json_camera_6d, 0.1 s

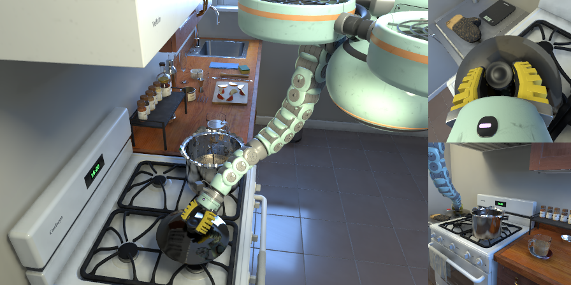R -64 256 1064, -58 80 -16, -70 -40 59, 43. Camera 971, 0 -83 -55
{"arm": {"position": [-0.064, 0.256, 1.064], "rotation": [-0.407, -0.453, -0.793, -0.703, -0.399, 0.589], "gripper": 0.043}}

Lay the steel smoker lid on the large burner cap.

{"arm": {"position": [-0.065, 0.273, 1.075], "rotation": [-0.407, -0.452, -0.794, -0.703, -0.400, 0.588], "gripper": 0.033}}
